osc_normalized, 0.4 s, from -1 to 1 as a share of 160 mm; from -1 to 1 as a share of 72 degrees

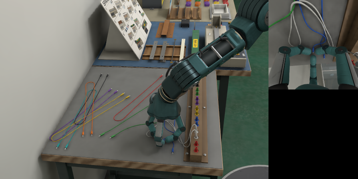R 459 236 4, 3 22 -97, -77 62 12, 14, tips 0 -16 136, 13 8 137, -13 8 136. Base. Camera 389 978 677, 16 -83 -54, -99 -16 -6

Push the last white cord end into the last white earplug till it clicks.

[0.000, 0.000, -0.034, 0.000, 0.001, -0.007, 0.81, 0.000, 0.000, 0.000, 0.000, 0.000, 0.000, 0.000, 0.000, 0.000, 0.000, 0.000, 0.000]
